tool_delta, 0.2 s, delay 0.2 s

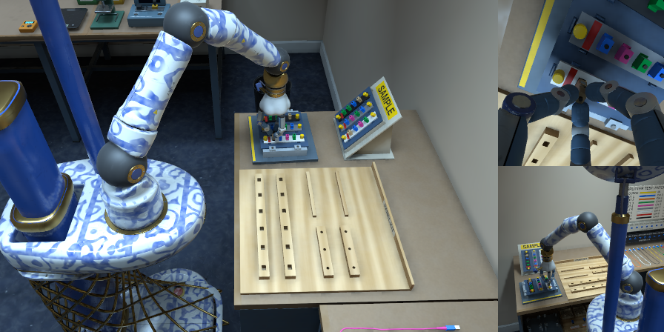R 73 878 1023, 1 100 0, 100 -1 1, 9, tips 0 -11 146, 12 7 147, -11 6 147. Base. Camera 962, -1 71 70, 100 1 0

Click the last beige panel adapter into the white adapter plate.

R500500505500500500491t500505498i492497496m508496496 B500500500
